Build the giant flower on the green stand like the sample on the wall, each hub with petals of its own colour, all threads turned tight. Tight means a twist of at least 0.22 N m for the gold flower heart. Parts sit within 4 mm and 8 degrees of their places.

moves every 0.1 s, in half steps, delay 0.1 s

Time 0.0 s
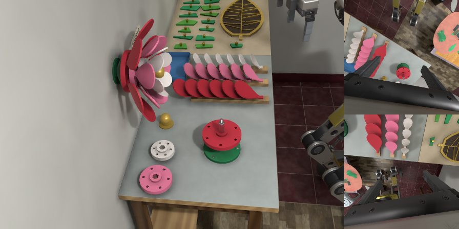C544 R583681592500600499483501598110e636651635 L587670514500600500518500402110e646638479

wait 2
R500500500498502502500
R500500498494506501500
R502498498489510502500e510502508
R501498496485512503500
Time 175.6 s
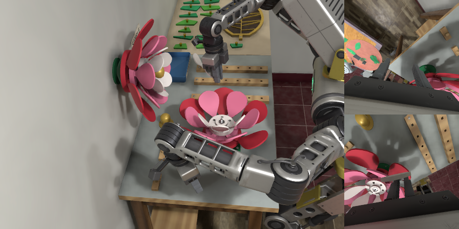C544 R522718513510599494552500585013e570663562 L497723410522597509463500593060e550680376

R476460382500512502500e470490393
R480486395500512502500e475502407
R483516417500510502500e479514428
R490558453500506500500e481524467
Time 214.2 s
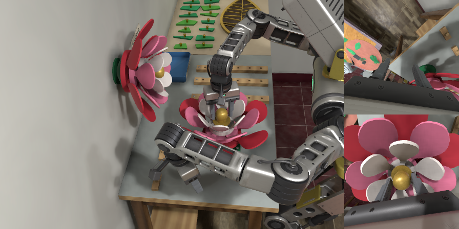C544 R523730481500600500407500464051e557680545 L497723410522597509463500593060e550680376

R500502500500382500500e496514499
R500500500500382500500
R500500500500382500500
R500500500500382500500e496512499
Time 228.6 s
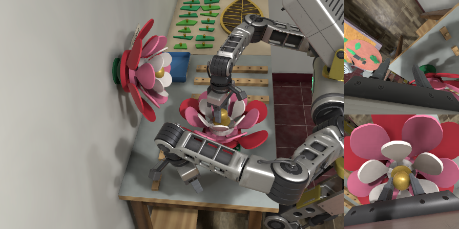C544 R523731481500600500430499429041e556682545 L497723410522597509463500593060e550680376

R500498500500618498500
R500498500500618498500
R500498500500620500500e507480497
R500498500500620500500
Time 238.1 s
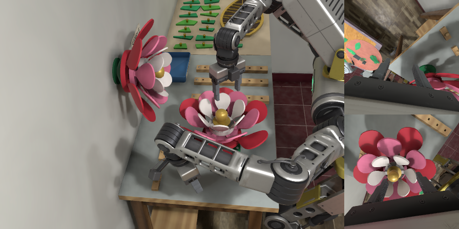C544 R532711494500600500576500565090e573657558 L497723410523597509463500593060e550680376

R564482592500412500500e544516600
R560482591500422498500e546522592
R551484576500438498500
R539490556500460498500
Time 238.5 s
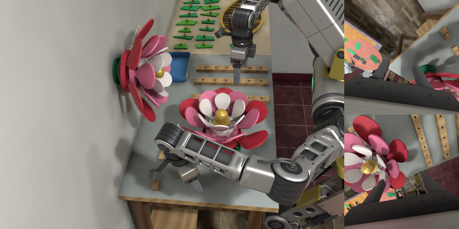C544 R545707514499600499524501597090e583661578 L497723410523597509463500593060e550680376

R523494534502480498500
hold
hold
hold
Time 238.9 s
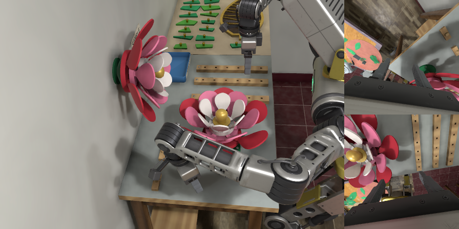C544 R549706520500600500510500599090e585663582 L497723410522597509463500593060e550680376

hold
hold
R500502500
hold
hold
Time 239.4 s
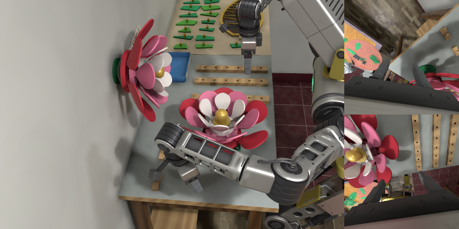C544 R549706520500600500511500599090e585663582 L497723410522597509463500593060e550680376

hold
hold
hold
hold
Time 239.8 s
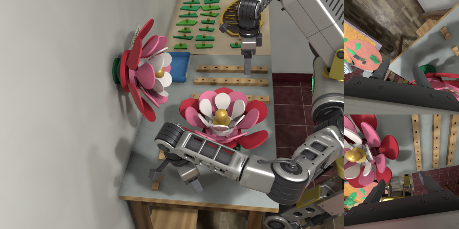C544 R549706520500600500511500599090e585663582 L497723410522597509463500593060e550680376

hold
hold
hold
hold
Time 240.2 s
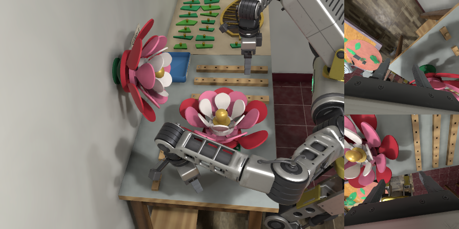C544 R549706520500600500511500599090e585663582 L497723410522597509463500593060e550680376

done
